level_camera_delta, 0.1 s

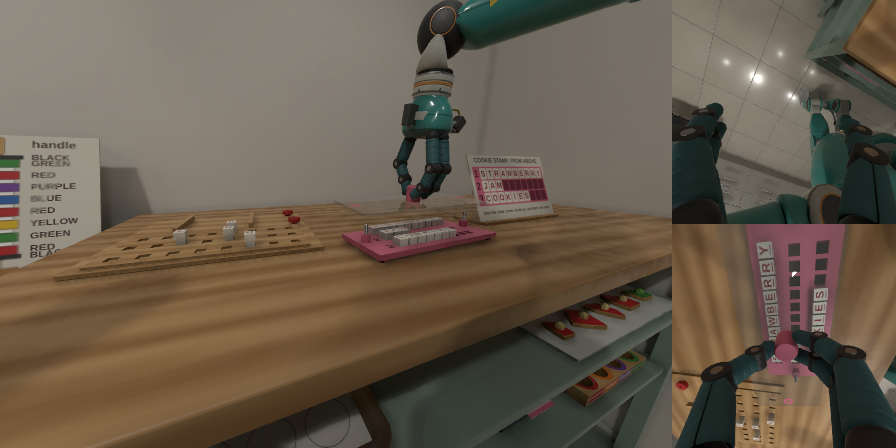R 141 37 412, -8 99 6, 42 9 -90, 16, tips 0 -17 145, 12 17 146, -12 16 147. L -368 -124 -198, 0 100 0, 70 0 72, 126, tips 0 75 145, 12 -74 147, -12 -74 147. Base. Head -46 14. Camera 134, 0 24 97, 100 0 0

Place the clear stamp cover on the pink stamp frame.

R514507497500500500485t500519491i500485494m500483493 L500500500
